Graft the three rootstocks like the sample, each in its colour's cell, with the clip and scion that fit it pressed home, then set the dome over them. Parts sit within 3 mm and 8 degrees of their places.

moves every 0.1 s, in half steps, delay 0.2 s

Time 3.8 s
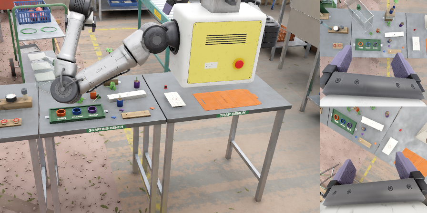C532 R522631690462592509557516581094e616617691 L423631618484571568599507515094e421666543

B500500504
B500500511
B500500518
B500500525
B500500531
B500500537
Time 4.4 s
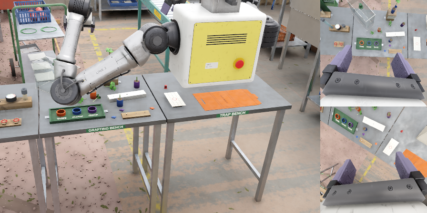C532 R517631689461592507554516583094e610617693 L421631612481571568598507519094e423666536

B500500544
B500499550
B500499555
B500500559
B500500564
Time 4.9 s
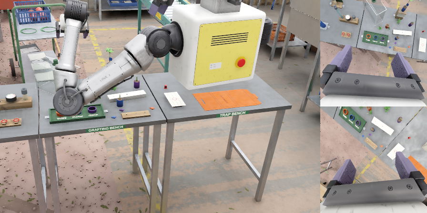C532 R499631680461592501539516591094e588617701 L417630589471571564593507535094e432666513

B500500569
B500500572
B500499575
B500499578
B499500580
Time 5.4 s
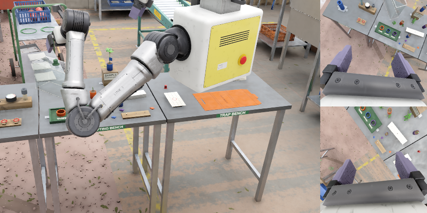C532 R473631661462592490515516598094e553617704 L417630552455571554581507558094e452666482

B499500581
B500499583
B500499583
B500500583
B500500582
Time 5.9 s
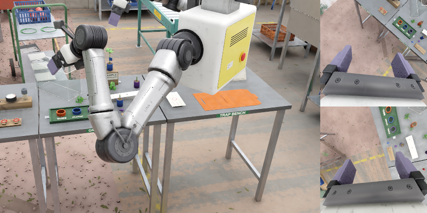C532 R450630631467592479484516597094e513617696 L431630510441571538559507580094e486666453

B499500581
B499500579
B500499577
B500499575
B500500571
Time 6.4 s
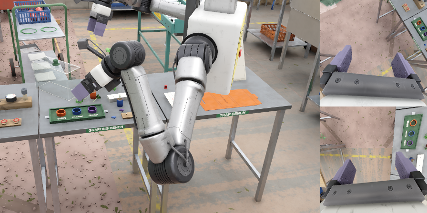C532 R438631594475592470455516588094e478617676 L457630473432571518532507595094e526666436

B500500566
B499500562
B499500557
B500500552
B500500546
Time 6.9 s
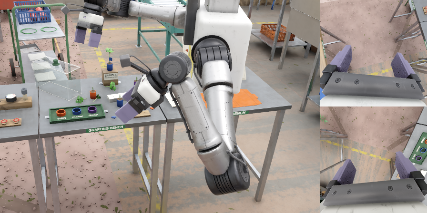C532 R437631560484592464432516572094e456617652 L489630449430571498504507600094e562666432

B500500541
B500500535
B500500528
B500500522
B500500515
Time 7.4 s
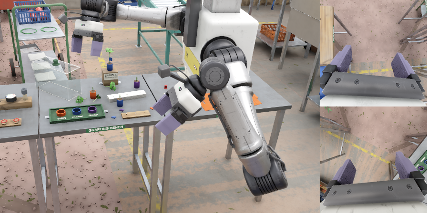C532 R440631543489592462423516562094e445617636 L507630440431571488490507599094e583666434

B500500508
hold
hold
R504506499493494493462
R510512499484488485500
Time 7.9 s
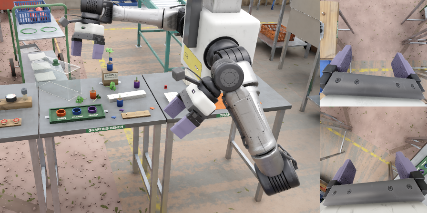C532 R442630538490592462420516558094e443617633 L512630438431571486487507599094e587666435

R517520501472482477500
R521522503461478471500
R519518510450478467500
R515510516441482467500
R504504526437490468500
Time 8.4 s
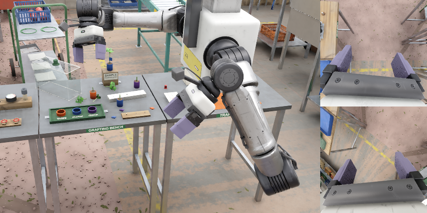C532 R446635539515579440419544538083e445636642 L512630438431571486487507599094e587666435

R491500535434498470500
R476498551432508475500
R462498563433520479500
R449504578439534482500
R439510591444542485500
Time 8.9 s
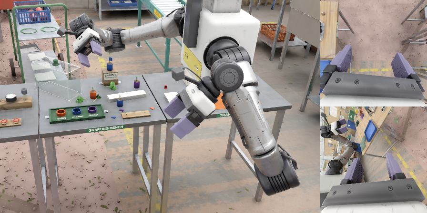C532 R443635549530524408434575498056e461666659 L512630438431571486487507599094e587666435

R436518600455548489500
R436526602464552489500
R438534608474554491500
R444540609482554492500e588536545
R449544609492554491500e580518552
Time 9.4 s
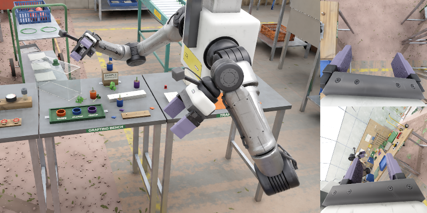C532 R427640575488480403440579491056e487684675 L512630438431571486487507599094e587666435

R455548609498554491500e574496563
R462552611506554492500e563464580
R468556611512552489500e546422601
R477552601515546490500e522378612
R485550591518540490500e504358598
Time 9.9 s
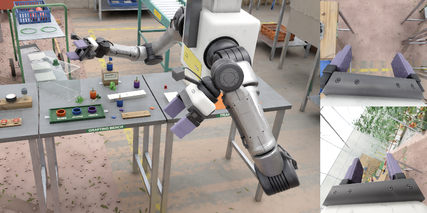C532 R415653606441481422448583519056e505678695 L512630438431571486487507599094e587666435

R490554594522540486500
R498560603528542483500
R505568611538542480500
R513570611544540474500
R523570608549536470500
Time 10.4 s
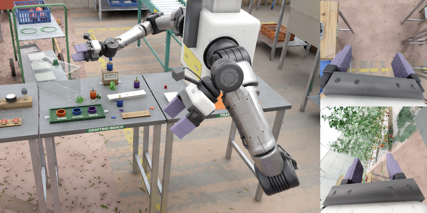C532 R412669633414504450473580553056e507642714 L512630438431571486487507599094e587666435

R535570603553530466500
R545568593558524462500
R552564582558518460500
R558558569555512457500
R559548555549506456500
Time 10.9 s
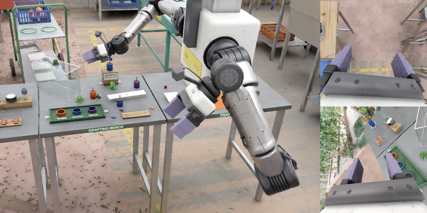C532 R423689664414551494517540590056e510623718 L512631438431571486487507599094e587666435

R551538540541500461500
R537526523529498472500
R522514510517498483500
R510506502506500492500
hold
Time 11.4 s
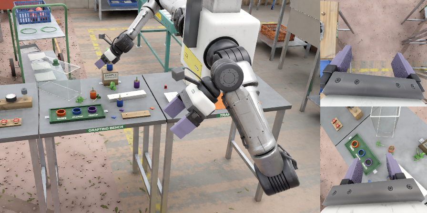C532 R435698674432572516525502597056e510619718 L512630438431571486487507599094e587666435

R499500499500500500500
hold
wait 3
R499500499
hold
R499500499
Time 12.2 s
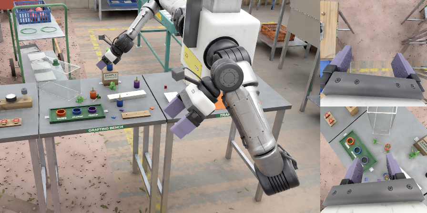C532 R435698674434573517525500597056e510619718 L512630438431571486487507599094e587666435

hold
hold
R477508489
R450514480
R427516490
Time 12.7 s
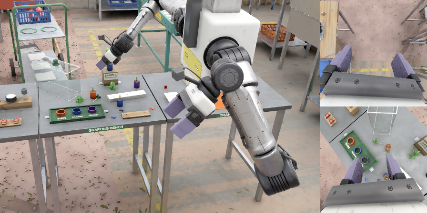C532 R435698674434573517525500597056e510623718 L512630438431571486487507599094e587666435

R419514508
R435508529
R458506540
R473520554
R484542560
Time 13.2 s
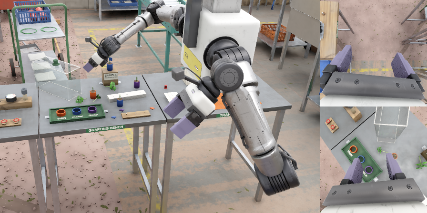C532 R417702675434573517525500597056e506638715 L512630438431571485487507599094e587666435

R501570558
R517594552
R529606541
R532602533
R530582524
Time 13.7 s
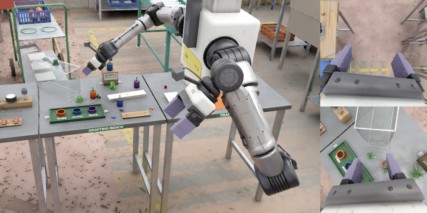C532 R416720690434573517525500597056e508644714 L512630438431571486487507599094e587666435

R522558515
R511530506
hold
hold
hold
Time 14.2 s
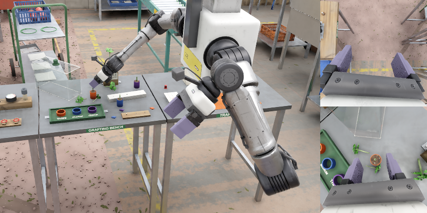C532 R422737695434573517525500597056e510651713 L512630438431571486487507599094e587666435

hold
R494514502
R488530505
R487536503
R486536502
R487536503
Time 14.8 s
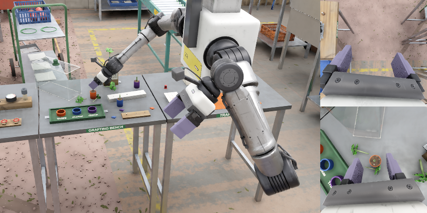C532 R420741696434573517525500597056e510656710 L512630438431571486487507599094e587666435

R487536503
R489530502
R491524502
R494516502
R496510501
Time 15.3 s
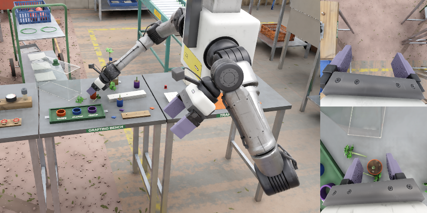C532 R417750696434573517525500597056e508664706 L512630438431571485487507599094e587666435

hold
hold
hold
R501500501500500500476
hold
hold
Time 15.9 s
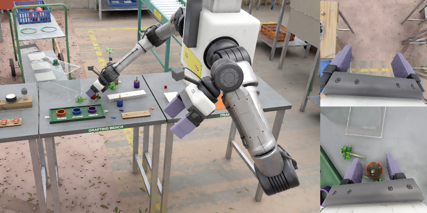C532 R416752697434573517525500597056e507665705 L512630438431571486487507599094e587666435

hold
hold
hold
R500490500
R499470499
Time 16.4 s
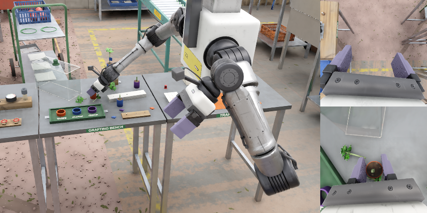C532 R416752697434573517525500597035e507665705 L512630438431571486487507599094e587666435

R495454494500502500500
R487448482
R482454473500504500500
R479464470
R474472462500506500500
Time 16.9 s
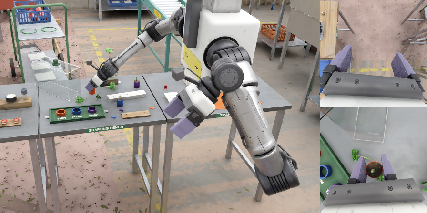C532 R414741693434573518527500596035e506659708 L512630438431571486487507599094e587666435

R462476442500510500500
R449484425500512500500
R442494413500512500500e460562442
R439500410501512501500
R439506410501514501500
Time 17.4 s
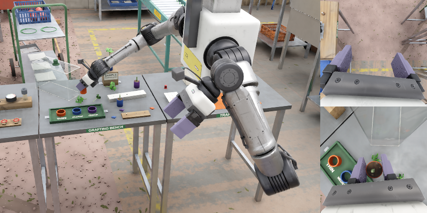C532 R402735677436573524535500594035e498667699 L512630438431571485486507599094e587666435

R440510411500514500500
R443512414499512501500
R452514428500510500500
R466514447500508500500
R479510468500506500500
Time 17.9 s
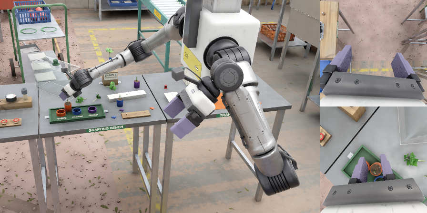C532 R386738653440573531546500589032e483680676 L512630438431571485486507599094e587666435

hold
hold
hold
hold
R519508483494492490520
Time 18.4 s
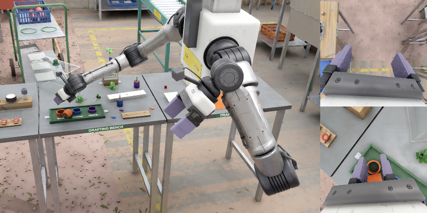C532 R384739649440573533548500588032e480682671 L512631438431571486487507599094e587666435

R539516468489484478500
R543522467489482475500
R537524470490484477500
R524526479494490484500
R509528489496496493500
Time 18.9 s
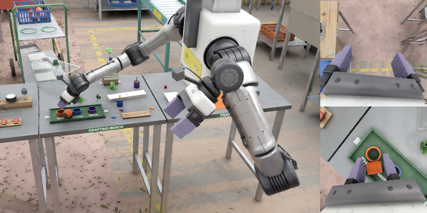C532 R392744642451585520537500593051e482681674 L512630438431571486487507599094e587666435

R502528496
R500522500
R499516501
R499510501
hold
